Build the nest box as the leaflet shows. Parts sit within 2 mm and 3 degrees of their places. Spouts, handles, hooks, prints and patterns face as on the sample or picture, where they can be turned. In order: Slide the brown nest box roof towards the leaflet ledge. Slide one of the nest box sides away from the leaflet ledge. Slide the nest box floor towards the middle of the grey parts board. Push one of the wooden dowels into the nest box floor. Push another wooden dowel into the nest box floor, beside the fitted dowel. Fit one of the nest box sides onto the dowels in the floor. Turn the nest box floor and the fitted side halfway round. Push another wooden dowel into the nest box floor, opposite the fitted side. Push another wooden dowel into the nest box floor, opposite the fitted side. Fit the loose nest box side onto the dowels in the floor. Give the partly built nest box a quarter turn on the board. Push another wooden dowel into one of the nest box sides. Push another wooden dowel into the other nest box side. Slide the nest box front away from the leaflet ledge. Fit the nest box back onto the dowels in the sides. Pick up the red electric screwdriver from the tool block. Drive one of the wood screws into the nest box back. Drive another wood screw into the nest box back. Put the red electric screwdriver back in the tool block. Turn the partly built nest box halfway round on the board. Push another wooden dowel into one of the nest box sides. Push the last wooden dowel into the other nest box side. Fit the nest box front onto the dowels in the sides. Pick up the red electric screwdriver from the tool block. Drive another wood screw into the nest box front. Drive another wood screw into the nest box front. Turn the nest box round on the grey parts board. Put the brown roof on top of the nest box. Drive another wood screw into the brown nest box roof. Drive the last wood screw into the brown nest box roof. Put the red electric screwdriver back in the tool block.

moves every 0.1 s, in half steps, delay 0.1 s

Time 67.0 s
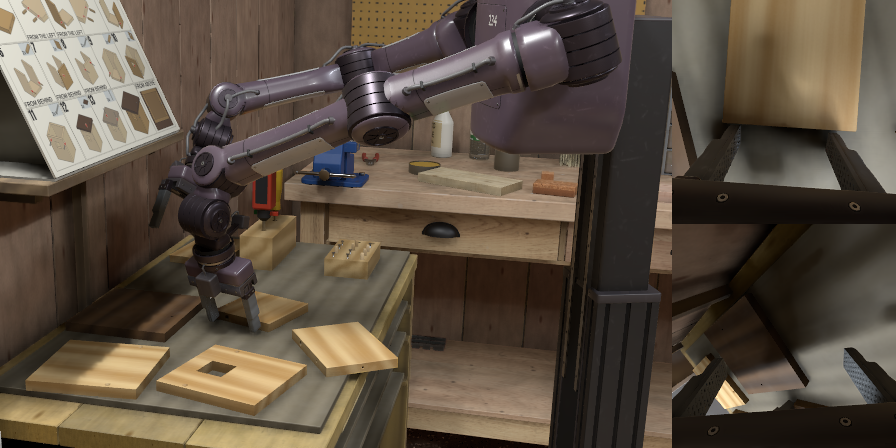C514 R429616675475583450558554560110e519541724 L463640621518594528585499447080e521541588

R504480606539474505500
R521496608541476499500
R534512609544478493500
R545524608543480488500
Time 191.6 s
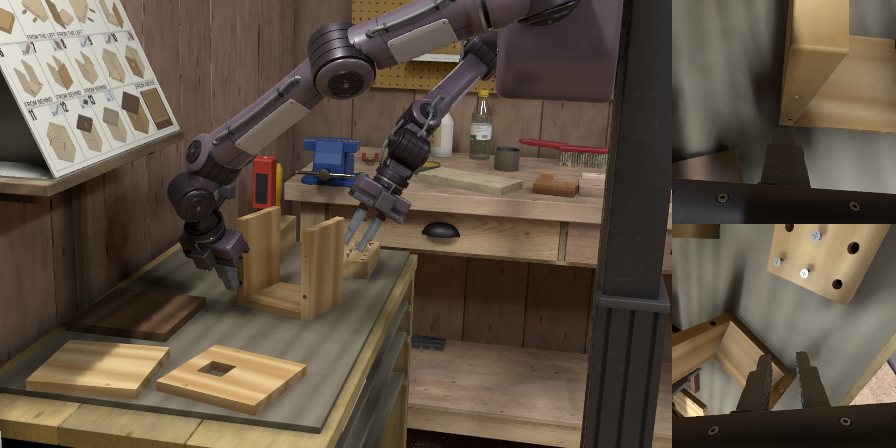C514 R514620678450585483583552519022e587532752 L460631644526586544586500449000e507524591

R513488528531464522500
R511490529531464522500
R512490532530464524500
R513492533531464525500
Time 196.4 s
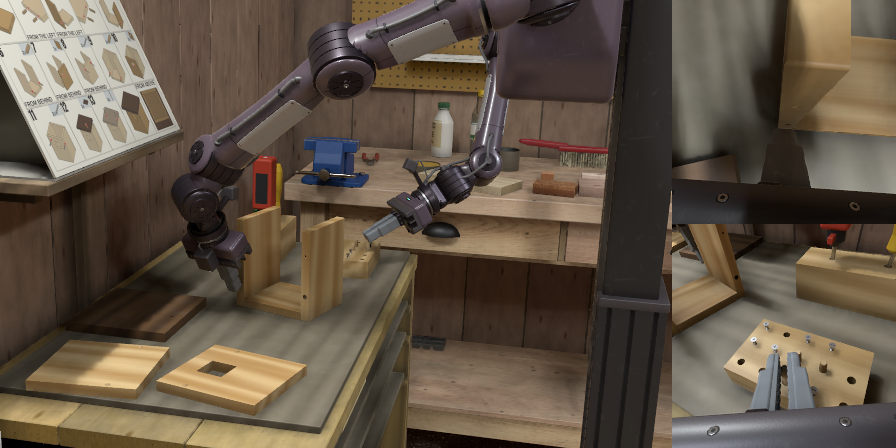C514 R522624708416548473470500595006e599525757 L461632645526586543586500449000e507524592

R491476492482512490500
R487486491475520483500
R482492487471524479500
R482494484468526476500
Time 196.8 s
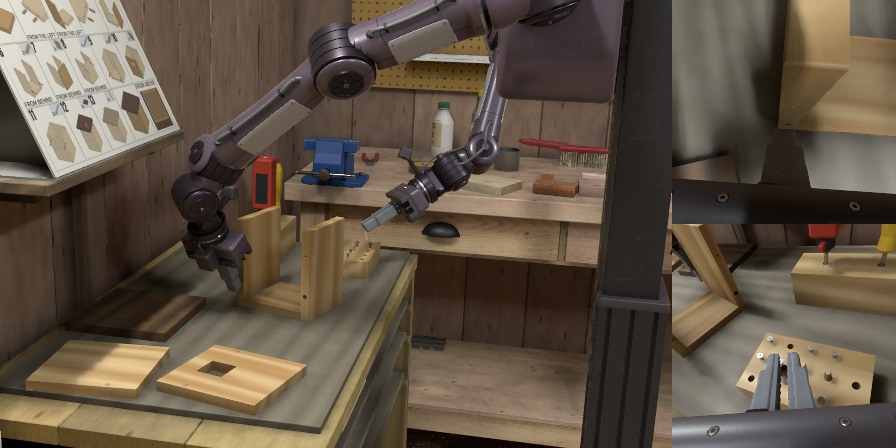C514 R519619707418552476482518597006e601521759 L461632645526586543586500449000e507524592

R482496484468528476500
R484496485468530476500
R484496485468530476500
R483496482468530476500e483494501
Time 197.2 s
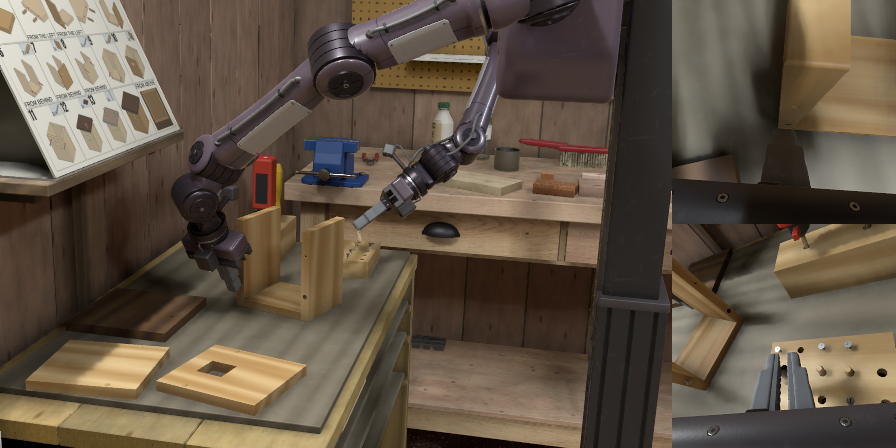C514 R516618704423559478505540592006e600520759 L461632645526586543586500449000e507524592

R483496482469532475500e479496500
R483496482469532475500
R483498480469532475500
R486498479470532473500
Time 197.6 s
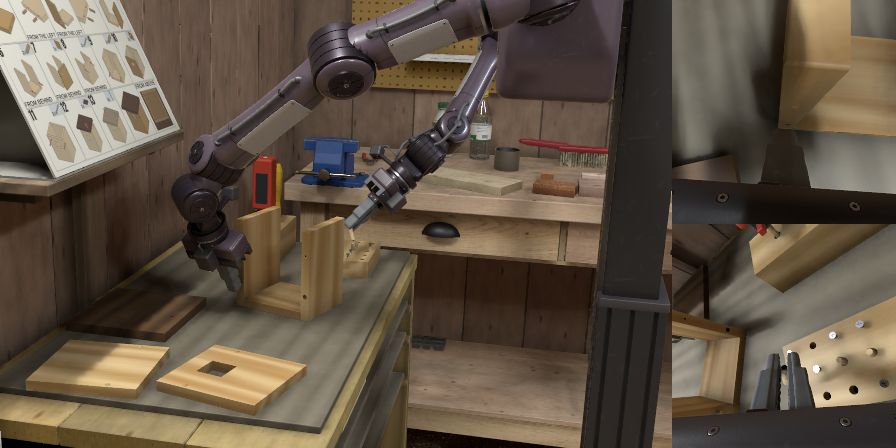C514 R512618701430568480534557575006e597519759 L461632645526586543586500449000e507524592

R486498479473532473500
R483498480473532473500
R483500480472534475500
R483500480473534473500
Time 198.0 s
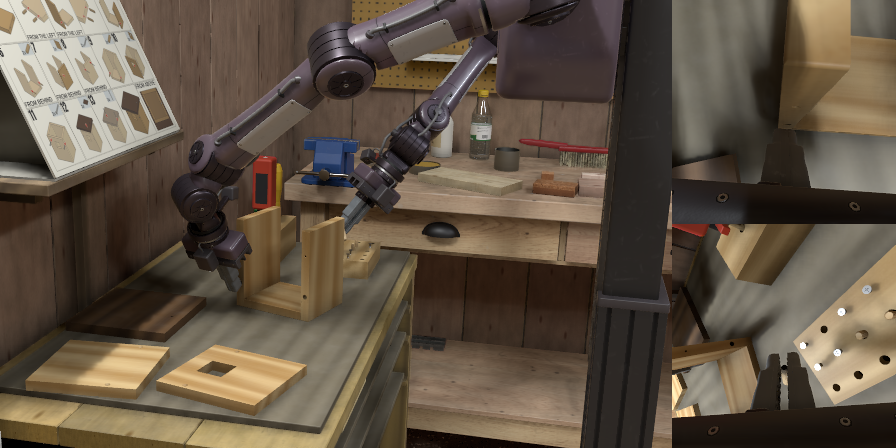C514 R508618697440577481562561550006e592520759 L461632645526586543586500449000e507524592

R483500480473534473500
R482502478473534473500
R482504478473534473500
R482504478473534473500
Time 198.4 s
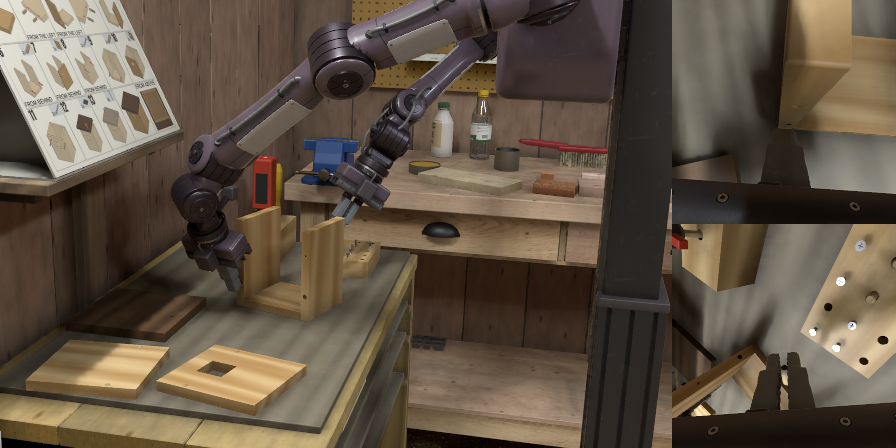C514 R504618693451584478582553519006e586523756 L461632645526586543586500449000e507524592

R482506478473534473500e458514478
R482508478474534472500
R480510477474534472500
R482510475474536472500
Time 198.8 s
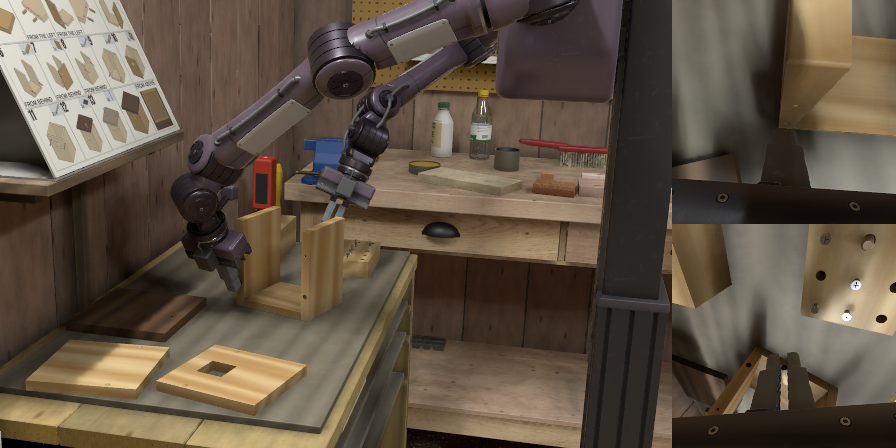C514 R499620688462588472593535487006e578526752 L460632645526586544586500449000e507524592

R482512475476534473500
R480514477477532474500
R482518475482526478500
R483520474486520482500 L505496497
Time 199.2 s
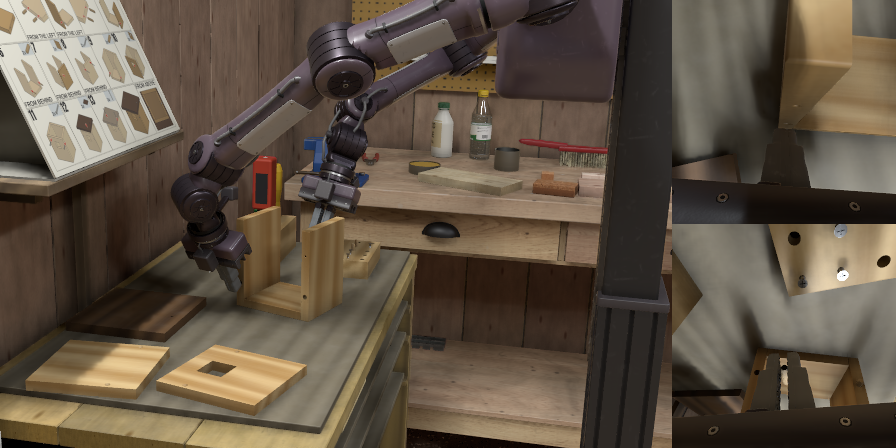C514 R494623683473589463590511458006e572531746 L460632645526586544586500449000e507524592

R486518477492512490500
R492514482
R498508490
R501502499500500500500
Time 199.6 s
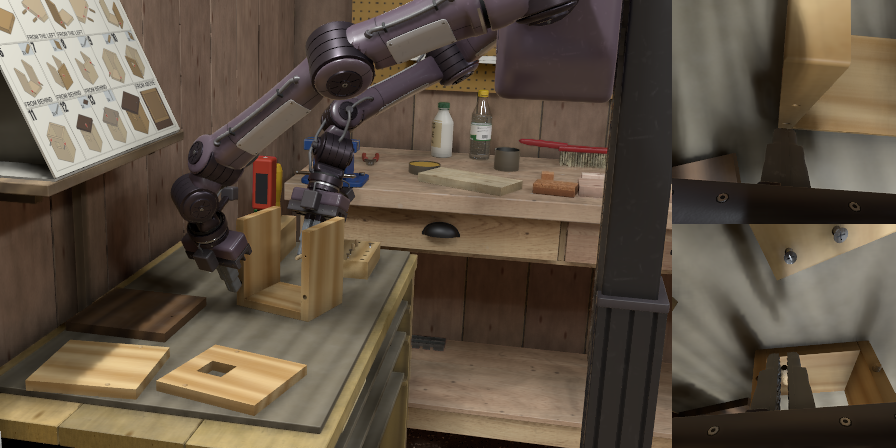C514 R491627679476588460586500449006e567535741 L461632644526586544586500449000e507524591

hold
hold
R494500500
R486502504
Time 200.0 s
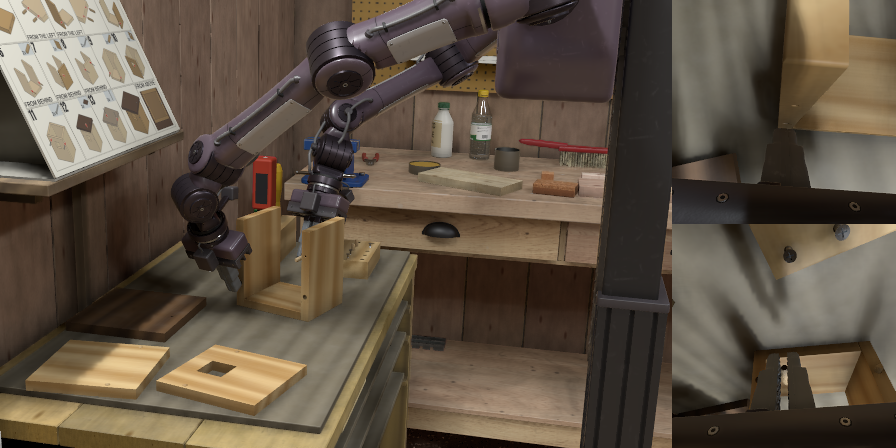C514 R491628679477588460586500449006e567535741 L461632644526586544586500449000e507524591

R476506508
R468508512
R472510510
R480510504
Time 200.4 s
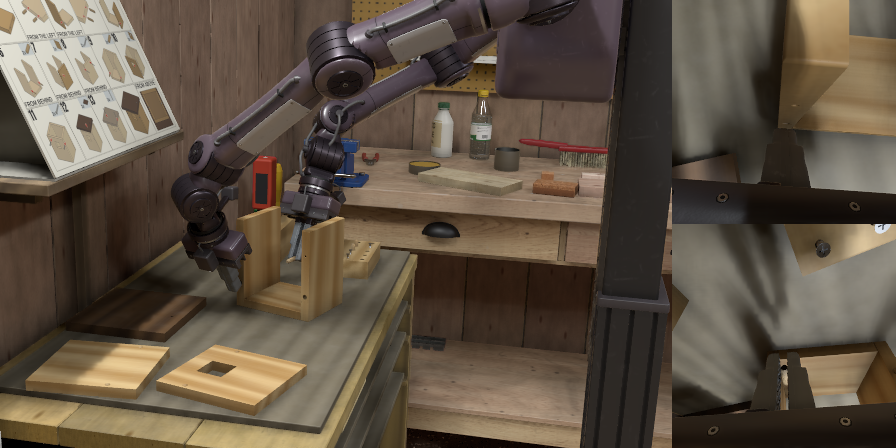C514 R485629680477588460586500449006e563535738 L461632644526586544586500449000e507524591

R490508496 L507496498
R494504492
R497500492 L506496500
R500498492
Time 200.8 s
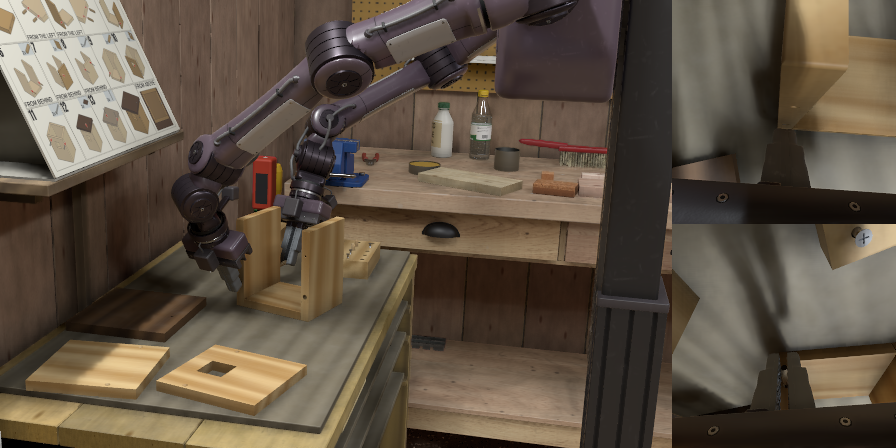C514 R482631680477588460586500449006e561536735 L461632645526586544586500449000e506524591

R498498493 L507498501
R498498493 L507498501
R498498493 L507496501
R498498490 L507496501
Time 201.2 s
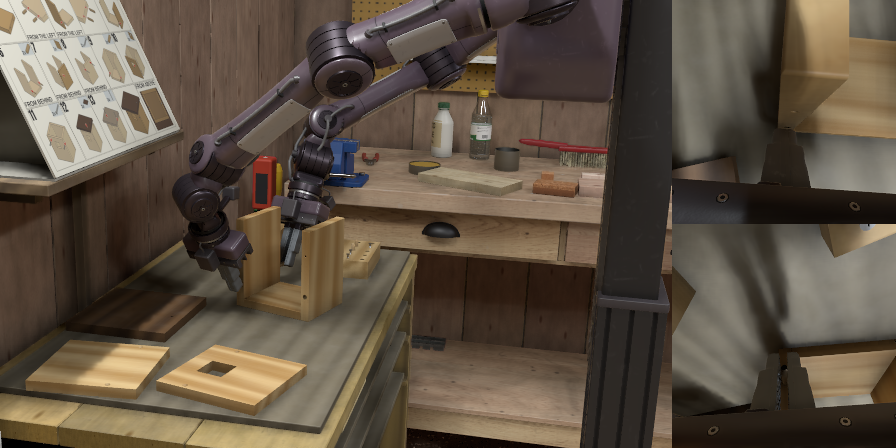C514 R481631679477589460586500449006e560536734 L461632645526586544586500449000e507524591

hold
R498500493
L507496501
hold
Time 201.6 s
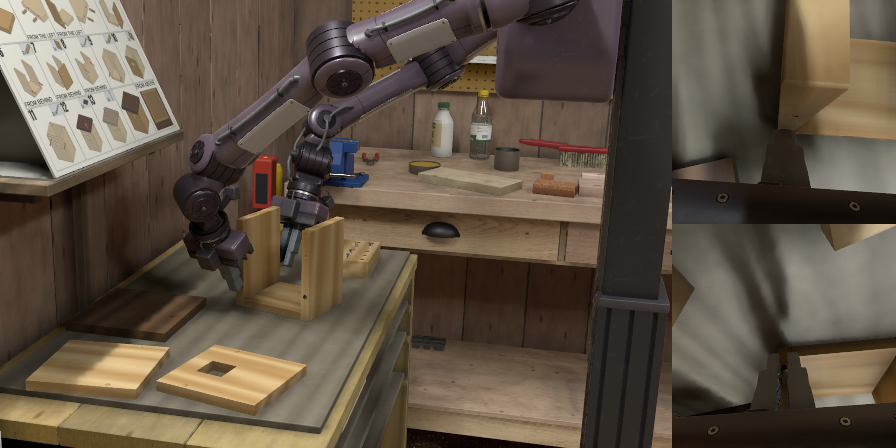C514 R481631678477589460586500449006e559536733 L461632645525586543586500449000e506523591

hold
R500500494 L507496504
R498500490
R496500486 L509496505501500499500
R495500485 L509496508
